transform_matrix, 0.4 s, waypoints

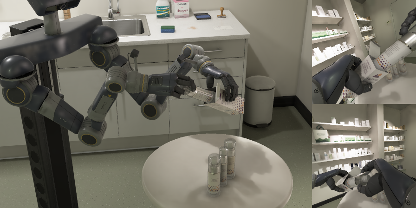R 584 103 1243, 31 77 -55, 88 -1 47, 35, tips 15 22 124, 24 70 126, 6 73 125, -10 43 56, -22 42 51. L 638 241 1160, 45 -38 -80, -87 -2 -49, 49, tips 17 -13 124, 21 -76 125, 4 -77 125, -13 -77 121, -27 -82 109. Camera 1377 -987 1879, -58 68 -46, 77 64 -3
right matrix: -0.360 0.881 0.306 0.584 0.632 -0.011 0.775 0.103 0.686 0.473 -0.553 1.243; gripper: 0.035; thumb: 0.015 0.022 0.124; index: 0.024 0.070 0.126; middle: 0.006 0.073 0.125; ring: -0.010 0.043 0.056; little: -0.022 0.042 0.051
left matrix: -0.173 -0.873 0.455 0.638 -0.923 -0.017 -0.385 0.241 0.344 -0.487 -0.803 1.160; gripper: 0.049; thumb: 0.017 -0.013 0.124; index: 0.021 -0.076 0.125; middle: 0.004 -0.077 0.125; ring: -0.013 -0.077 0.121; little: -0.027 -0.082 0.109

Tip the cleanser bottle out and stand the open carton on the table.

right matrix: -0.417 0.871 0.260 0.587 0.772 0.188 0.608 0.099 0.480 0.454 -0.751 1.269; gripper: 0.020; thumb: 0.017 0.041 0.119; index: 0.022 0.059 0.123; middle: 0.006 0.065 0.123; ring: -0.010 0.042 0.056; little: -0.021 0.041 0.051
left matrix: -0.157 -0.920 0.359 0.638 -0.808 -0.090 -0.583 0.221 0.568 -0.382 -0.729 1.136; gripper: 0.034; thumb: 0.017 -0.027 0.123; index: 0.021 -0.069 0.124; middle: 0.004 -0.074 0.124; ring: -0.013 -0.076 0.121
